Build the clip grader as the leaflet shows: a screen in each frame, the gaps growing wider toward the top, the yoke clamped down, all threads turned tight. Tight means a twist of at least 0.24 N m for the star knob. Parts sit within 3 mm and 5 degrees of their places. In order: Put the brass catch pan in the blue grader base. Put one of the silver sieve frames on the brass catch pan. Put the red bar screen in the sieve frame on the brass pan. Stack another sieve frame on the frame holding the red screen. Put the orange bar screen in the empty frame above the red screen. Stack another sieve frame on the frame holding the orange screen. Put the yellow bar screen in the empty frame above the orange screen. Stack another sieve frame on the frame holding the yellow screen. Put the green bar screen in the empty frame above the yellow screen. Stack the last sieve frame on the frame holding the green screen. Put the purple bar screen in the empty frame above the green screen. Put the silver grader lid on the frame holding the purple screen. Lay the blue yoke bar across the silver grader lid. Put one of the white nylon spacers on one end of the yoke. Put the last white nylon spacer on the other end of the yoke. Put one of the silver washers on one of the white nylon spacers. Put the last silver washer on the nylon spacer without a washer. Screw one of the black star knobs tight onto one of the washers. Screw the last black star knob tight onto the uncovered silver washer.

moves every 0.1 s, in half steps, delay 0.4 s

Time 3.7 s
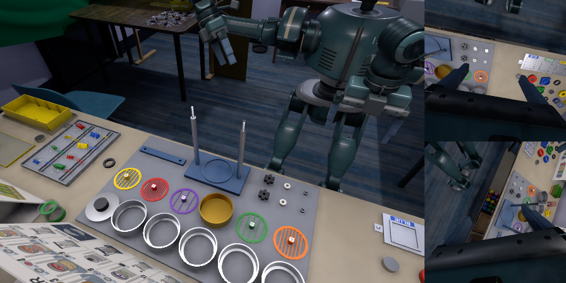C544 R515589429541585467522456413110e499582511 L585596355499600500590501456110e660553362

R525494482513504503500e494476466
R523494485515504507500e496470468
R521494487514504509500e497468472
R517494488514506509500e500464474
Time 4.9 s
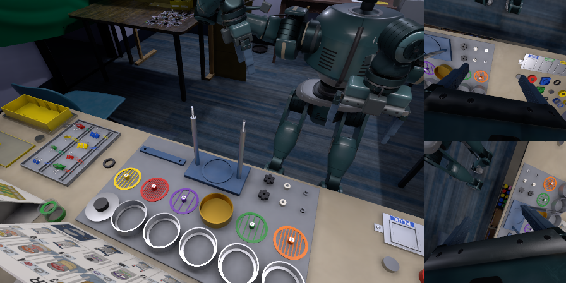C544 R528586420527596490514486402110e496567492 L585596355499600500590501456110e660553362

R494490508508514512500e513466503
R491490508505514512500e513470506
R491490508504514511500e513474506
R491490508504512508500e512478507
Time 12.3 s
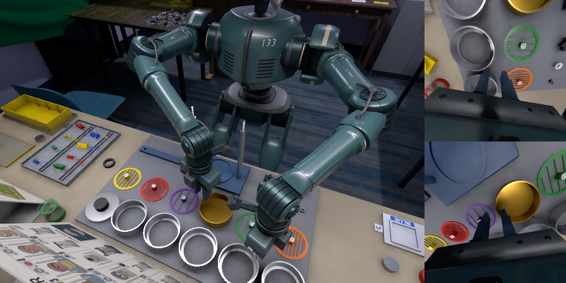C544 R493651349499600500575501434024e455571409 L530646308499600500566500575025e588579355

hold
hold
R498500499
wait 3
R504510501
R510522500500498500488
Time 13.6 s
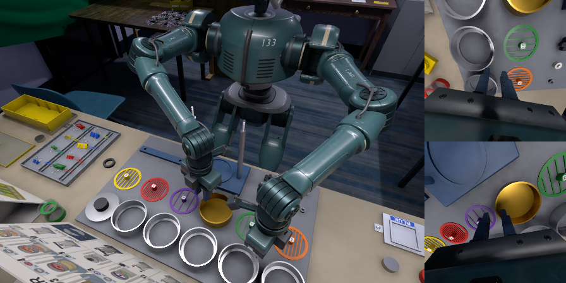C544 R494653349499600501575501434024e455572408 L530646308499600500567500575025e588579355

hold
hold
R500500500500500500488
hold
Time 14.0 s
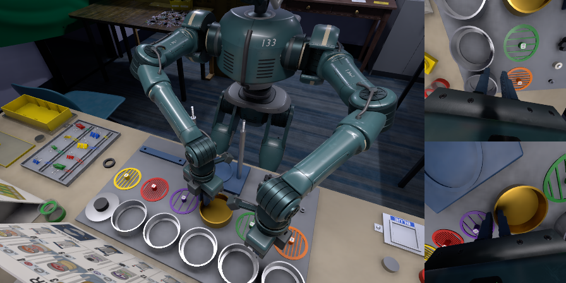C544 R494659349499600501575501434012e456576407 L530646308499600500567500575025e588579355

hold
hold
hold
hold
R500484500
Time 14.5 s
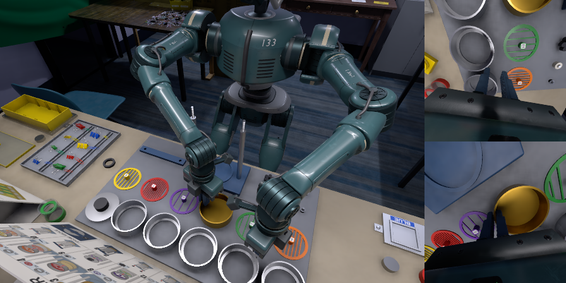C544 R494660349499600500575501434003e456576407 L530646308499600500567500575025e588579355

R500462503500502500500
R504430511498510499500
R506404524500516497500 L497500500
R509392530501520498500e485424527 L486506507
R510390535501524498500 L474514512
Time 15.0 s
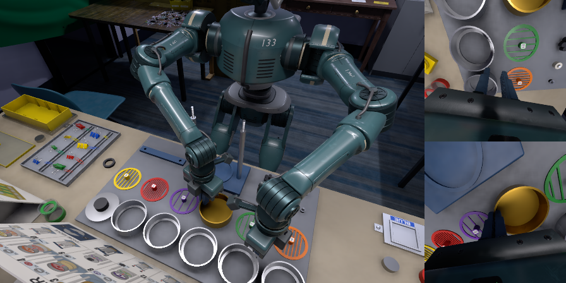C544 R494659349499600501576501434003e456576407 L530646308499600500567500575025e588579355

R510390535500524500500 L469518513
R509390533500524500500 L470518511
R509390533501524498500 L481510507
R510392535501524498500
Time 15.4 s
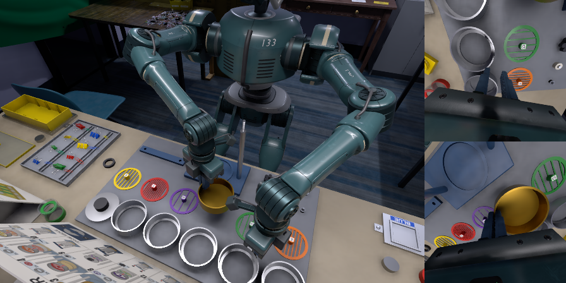C544 R495641353499600500569501427003e453564411 L528646308499600500566500575025e587579355

R511394537500526500500e502440538 L500500500
R511408540500526500500e505442538
R511448543500528500500
R511492546500530500500
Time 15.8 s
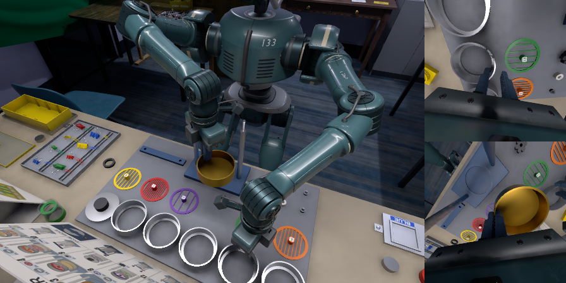C544 R497618360499600501554501416003e451550418 L523650311500600500567500575025e583581355

R513546544500530500500
R514582543500528500500
R512602541501524498500
R512602539500524497500e498514490
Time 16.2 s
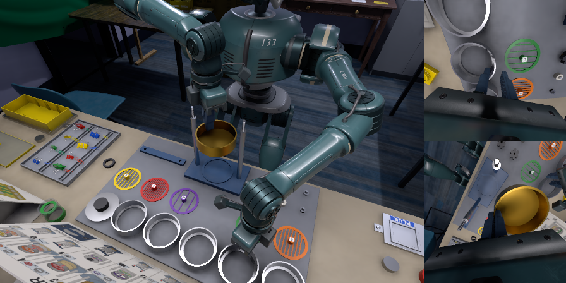C544 R499600369499600501537501407003e451539426 L523650311499600500567500575025e583581355

R512604539498524499500e507512485
R512604539500524500500e512516479
R512602539500522500500
R511596537500522500500
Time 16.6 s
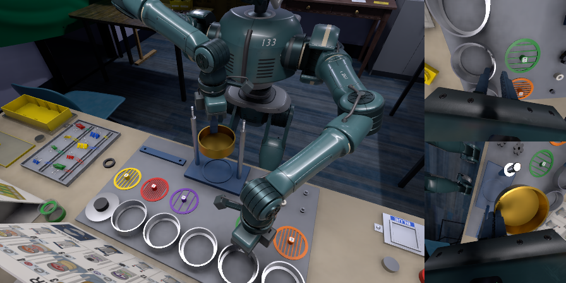C544 R502615378499600501517501402003e449540427 L523650311499600500567500575025e583581355

R508572528500516500500
R504544517498510499500
R504522508497506500500
hold
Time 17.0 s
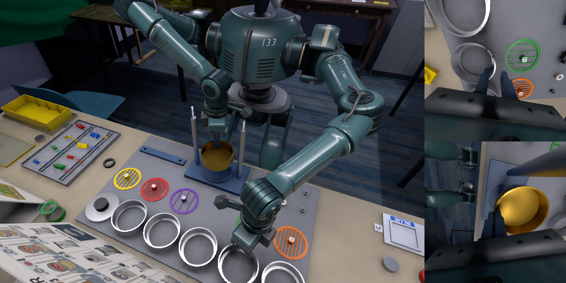C544 R504635385499600501502501400003e451544422 L523650311499600500567500575025e583581355

hold
hold
hold
hold
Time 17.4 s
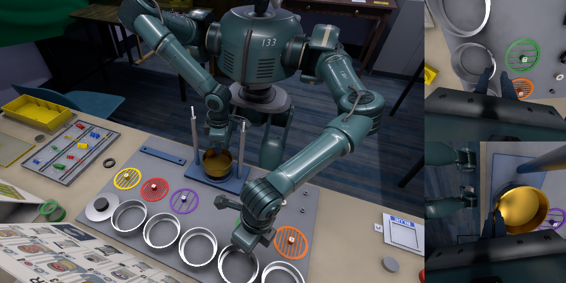C544 R505648391500600501491501400003e454547419 L523650311499600500567500575025e583581355

hold
R500510500 L501510498
R500520500 L501520498499502502488
R500522500 L501532498
R500516500 L501534498
R500514500 L500528500
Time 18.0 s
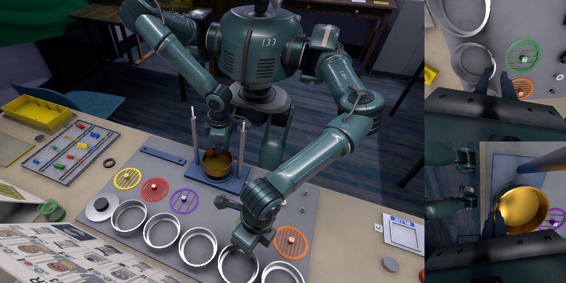C544 R506649391499600501491500400003e454547419 L523650311499600500567500575025e583581355

R500516500 L499520502
L500510500
L500504500
R500500500
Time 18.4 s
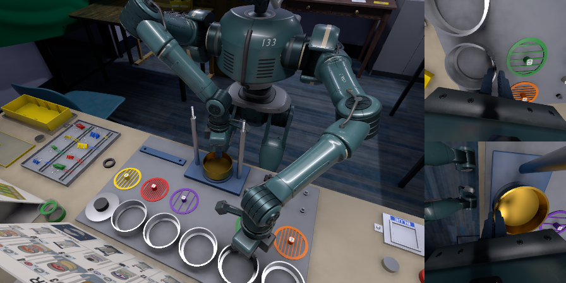C544 R506653391499600501491501400003e455549417 L523656310499600499567501574013e583584355

hold
R500502500500500500514 L500500500500498500488
hold
hold
hold
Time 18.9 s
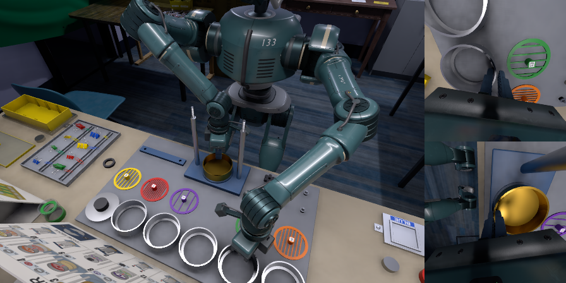C544 R506655391499600501491500400003e456550416 L523658310499600499567501574013e582585355

hold
hold
R500484500
R500464500e494476516
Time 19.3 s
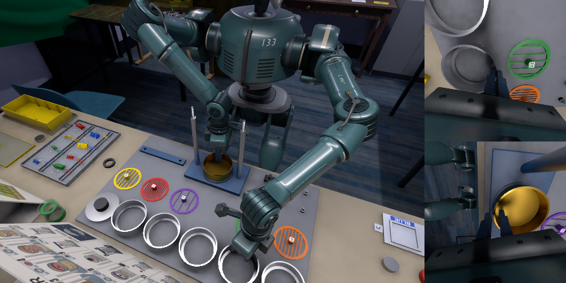C544 R506655391499600501491501400017e456550416 L523658310499600499567501575003e582585355

R500436500e490464528
R500412500e482458537
R498400496e478458542
R493398489500500500513e478462542
R485400474500506500500e482472537
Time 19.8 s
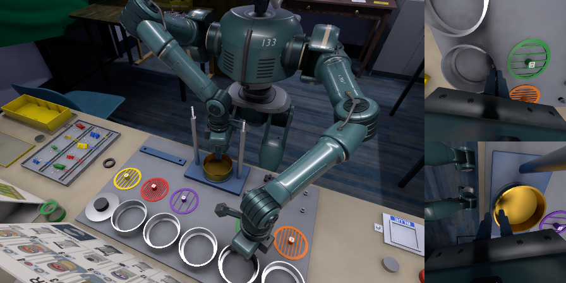C544 R506652391499600500491500400017e455548417 L523658310499600499567501575003e582585355

R475410458501512498500e485482527
R463424441501516498500
R450440432502520501500 L500498500
R433464434502522501500 L500484500
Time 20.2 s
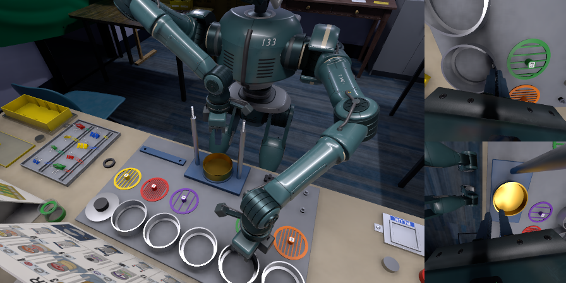C544 R505635390499600500491500400017e451539426 L523658310499600499567501575003e582585355

R418488442500526500500 L500466500
R405512458500526500500 L496436507
R402530471499524502500e468520510 L492414522
R403540476499524502500e470522509 L486408543
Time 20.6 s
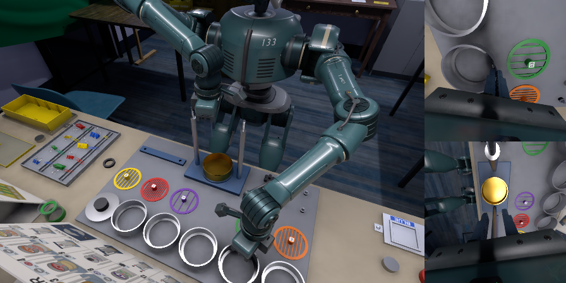C544 R498615378499600501480501402030e448537430 L523658311499600499567501575003e582585355

R404544478499524502500e466530506 L480416562
R409552482500524500500e458548504 L477428575
R415562484500526500500e459556500 L475436580e508452509
R432576485499528502500e464564493 L473436586
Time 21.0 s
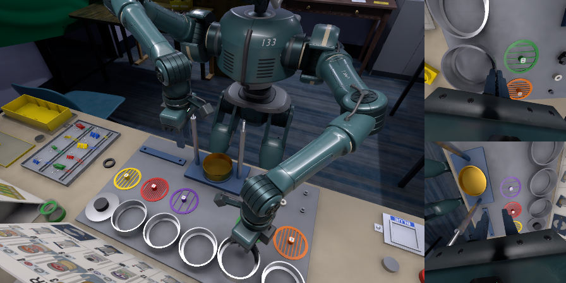C544 R479616369500600502462501407030e442542431 L522646313499600499567501575003e585579355

R454588490499526502500e476560488 L474438585
R475598495500524500500e487556484 L476442589
R490594497500522500500e490560484 L477448590
R498572499499518502500e492548488 L482456597
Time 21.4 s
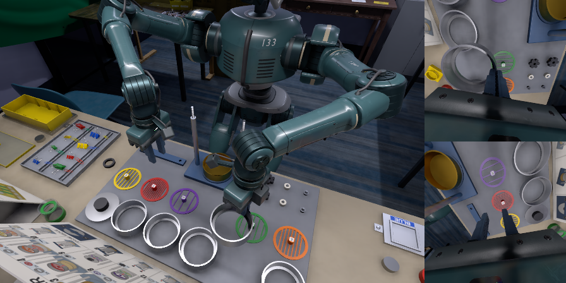C544 R460628364500600502446501416030e434551431 L518630328499600499567502575003e588568356

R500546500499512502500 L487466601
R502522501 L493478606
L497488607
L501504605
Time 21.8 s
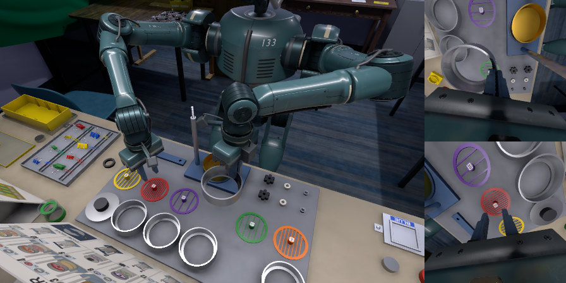C544 R453647363500600502432501427030e430564428 L513618346499600499567501575003e588560359

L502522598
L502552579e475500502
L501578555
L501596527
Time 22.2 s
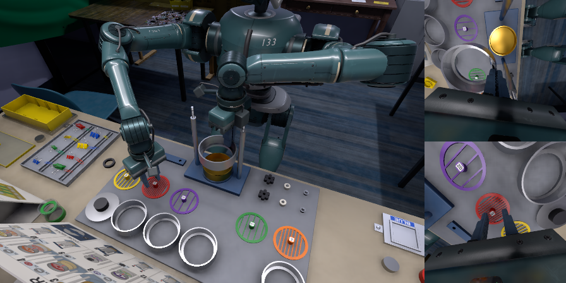C544 R453653363499600501428501431030e430568427 L511613366499600499567501575003e587554361

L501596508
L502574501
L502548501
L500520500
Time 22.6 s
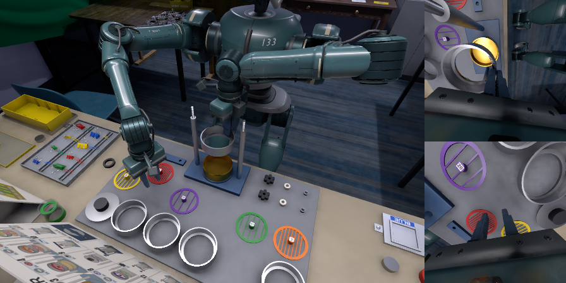C544 R453653363499600501428500431030e430568427 L511623386499600500567501575003e582554361

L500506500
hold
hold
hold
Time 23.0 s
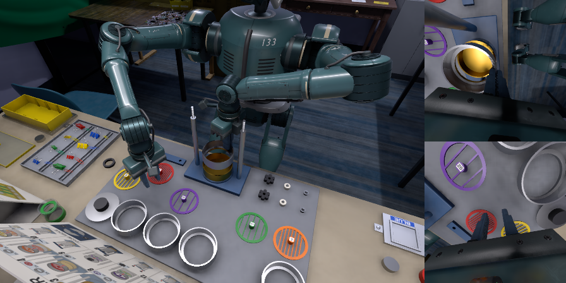C544 R453653363499600501428500431030e430568427 L512640387499600500567501575003e579562359

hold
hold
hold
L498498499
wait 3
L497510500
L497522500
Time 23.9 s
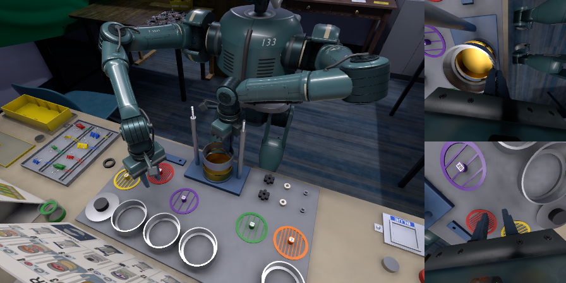C544 R453653363499600501428500431030e430568427 L512640387499600500567501575003e579562359

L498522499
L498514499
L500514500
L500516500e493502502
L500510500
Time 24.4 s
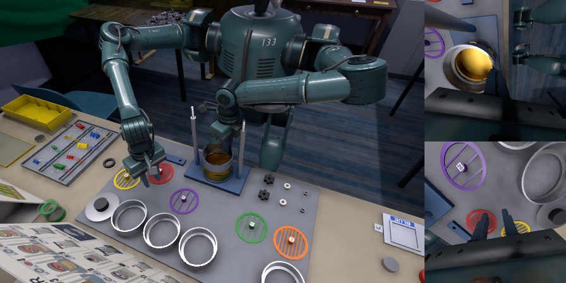C544 R453653363499600501428500431030e430568427 L511643387499600500567501575003e578564358

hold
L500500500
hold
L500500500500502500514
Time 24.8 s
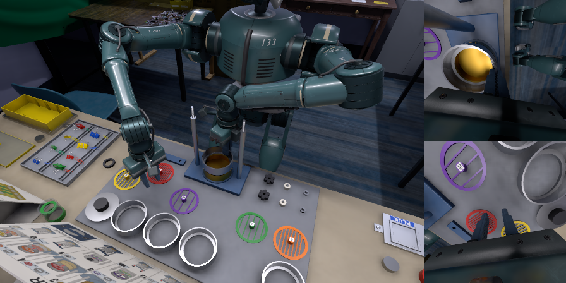C544 R453653363499600501428500431030e430568427 L511646387499600500567501575003e577565358

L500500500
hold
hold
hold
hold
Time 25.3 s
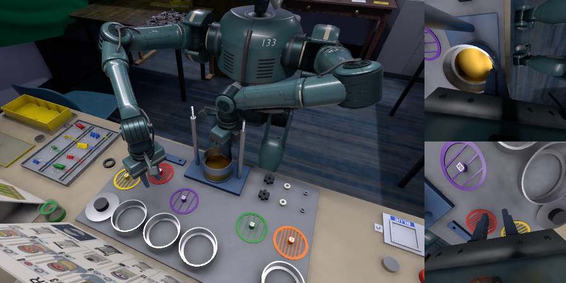C544 R453653363499600501428500431030e430568427 L511647387499600500567501574005e576565358

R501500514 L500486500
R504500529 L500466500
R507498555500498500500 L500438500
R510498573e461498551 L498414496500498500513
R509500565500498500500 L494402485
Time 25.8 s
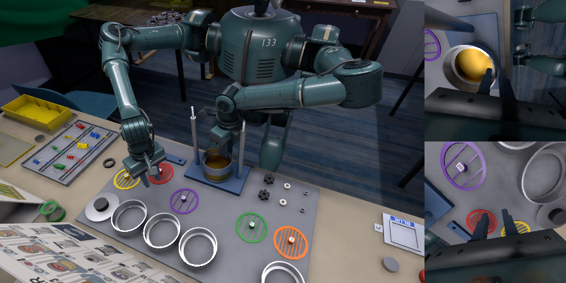C544 R453653363499600501428500431030e430568427 L511647387499600500567501574017e576565358

R506502544 L487404471
R502500520 L481416448501498498500
R501500506501500498500 L475432430500496500500
R500500500 L475450414498494499500
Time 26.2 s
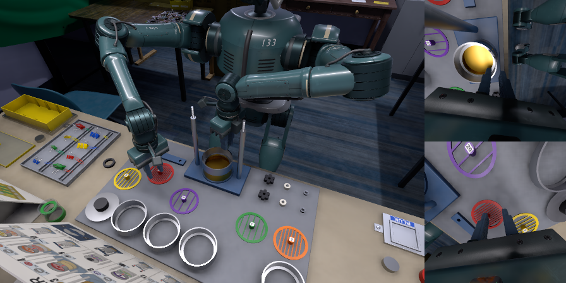C544 R454653373499600501429500430030e424566435 L511635386499600500567501574022e579559360

L481466407498492499500e493498502
L502492403500486500500e508506496
L527512405500478500500
L550532417500474500500
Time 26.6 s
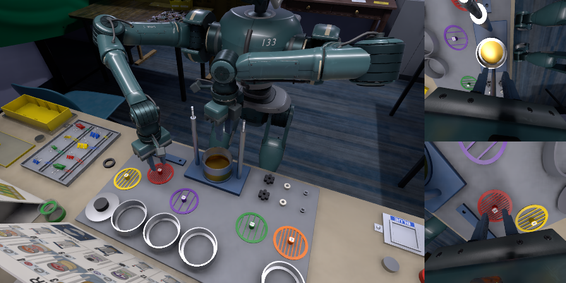C544 R455653379500600501429500430030e422566438 L507616377499600500566501576030e582554361

L565544431497474500500
L571552439497476500500
L571552442500476500500
L571552442500476500500
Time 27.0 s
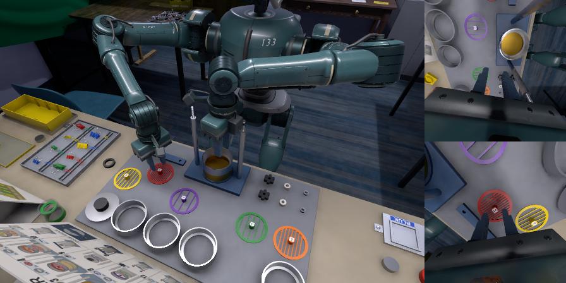C544 R455653379500600501429501430030e422566438 L507613357499600500557500582030e583555361

L573552443498476499500e552524499
L572552445498476499500e550522502
L570552444500476500500e544524503
L573552441500476500500
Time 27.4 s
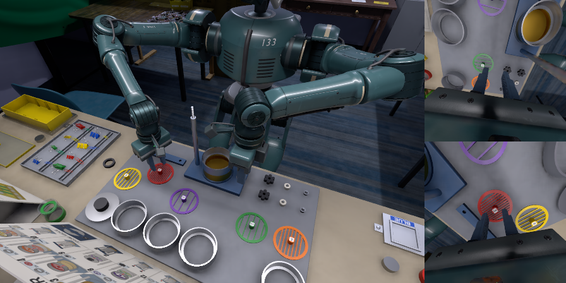C544 R455653379500600501429501430030e422566438 L522623343499600500541501591030e596561358

L570552444500476500500
L563558449500476500500
L553560458500478500500
L533552473498482499500
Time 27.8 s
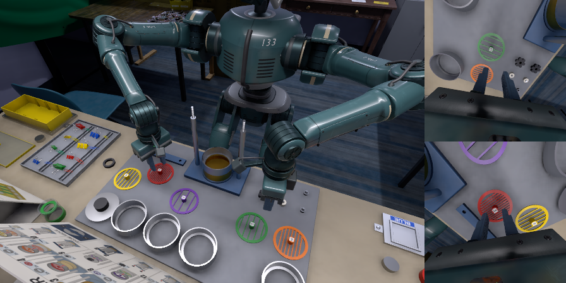C544 R455653379500600501429501430030e422566438 L537635330499600499524501597030e606567358

L515538489498488499500
L501522498
hold
hold
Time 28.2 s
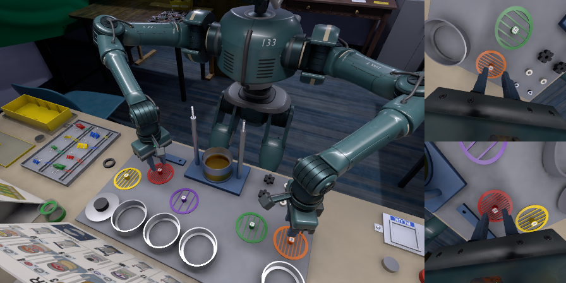C544 R455653379500600501429501430030e422566438 L550647319499600500507500600030e613573359

hold
hold
hold
hold
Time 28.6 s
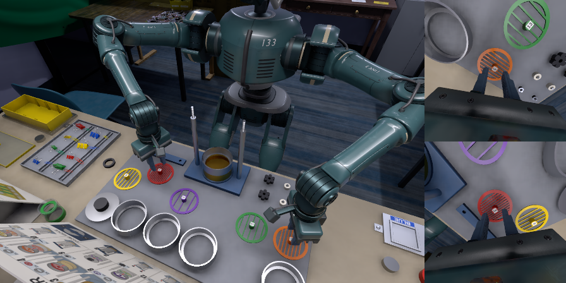C544 R455653379500600501429501430030e422566438 L552652318500600499502501600030e612576358

R500510500500502500500
R502522501499502502494
R502534501499502502500
R500538500
R499530502
R500522500
R500510500
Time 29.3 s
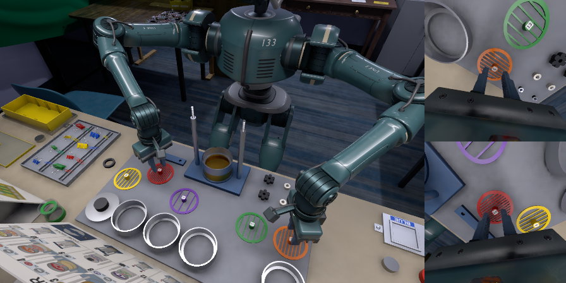C544 R455656379499600501428500430024e422567438 L552652318500600499502501600030e612576358

hold
hold
R500500500500500500476
hold
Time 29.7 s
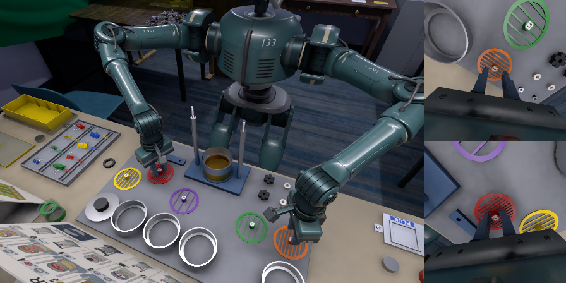C544 R455662379499600501428500431024e422570436 L552652318500600499502501600030e612576358

hold
hold
hold
hold
R500484500
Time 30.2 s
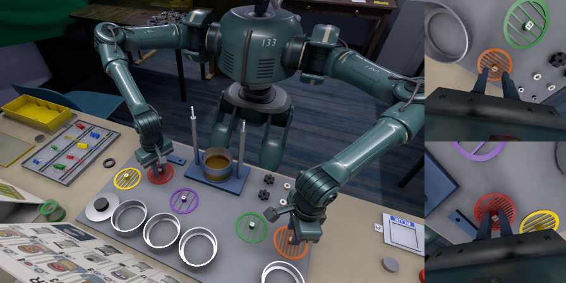C544 R455662379499600501428500431017e422571436 L552652318500600499502501600030e612576358

R503466497
R517450483
R532444464
R549446444501500498500e540476455
R562452432
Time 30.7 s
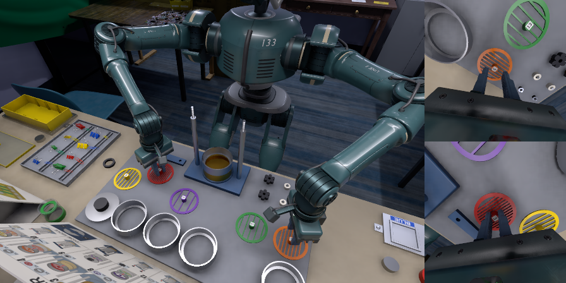C544 R455661379499600501428500431014e422570437 L552652318500600499502501600030e612576358

R570456431
R578458437
R586460465
R593466497
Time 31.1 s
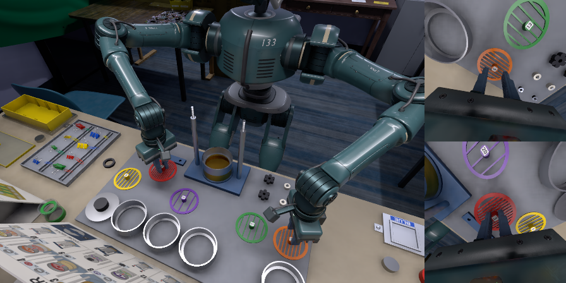C544 R460651374499600501428500431014e426565432 L552652318500600499502501600030e612576358

R594476531
R586484556e523468498
R579490568e519466503
R570492569
